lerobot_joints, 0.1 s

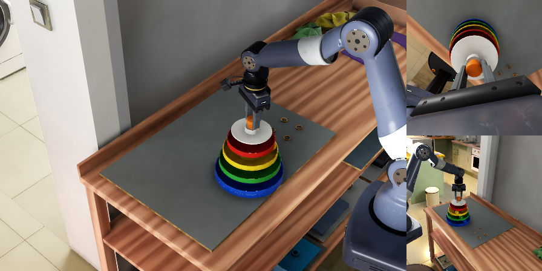R joints 10 37 80 0 64 119, 533 -86 229, 0 0 -100, 77 -63 0, 35. Torso joints 524. Base. Camera 63 1135 1280, 35 -67 -65, -89 -46 0
{"j1.pos": 10.3, "j2.pos": 36.6, "j3.pos": 79.8, "j4.pos": -0.1, "j5.pos": 63.6, "j6.pos": 119.2, "grip.pos": 31, "t1.pos": 523.6, "forward.pos": 0.0, "left.pos": 0.0, "turn_left.pos": 0.0}

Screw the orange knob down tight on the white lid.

{"j1.pos": 10.2, "j2.pos": 36.5, "j3.pos": 80.6, "j4.pos": -0.3, "j5.pos": 62.3, "j6.pos": 144.9, "grip.pos": 29, "t1.pos": 523.4, "forward.pos": 0.0, "left.pos": 0.0, "turn_left.pos": 0.0}
